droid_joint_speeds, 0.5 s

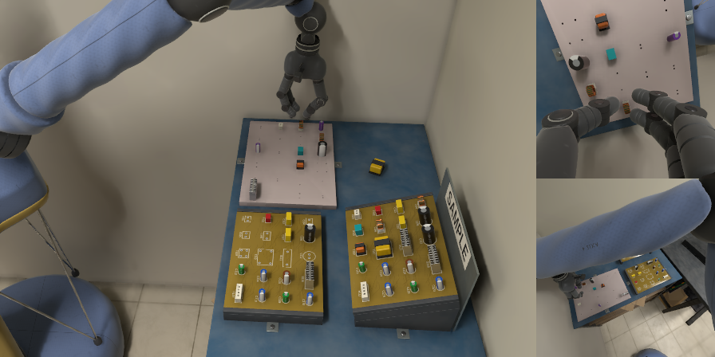R joints -36 137 23 96 -63 36 18, 752 -518 94, -4 2 -100, -36 93 4, 14, tips 0 -19 177, 15 18 178, -15 17 178. Torso joints 548. Base. Camera -195 -1270 928, 55 50 -67, 68 -73 0

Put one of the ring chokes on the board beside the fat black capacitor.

[-0.20, 0.06, 0.10, -0.10, 0.07, -0.04, 0.30, 0.90, 0.000, 0.000, 0.000, 0.000, 0.000, 0.000, 0.000, 0.000, 0.000, 0.001, 0.000, 0.000, 0.000]
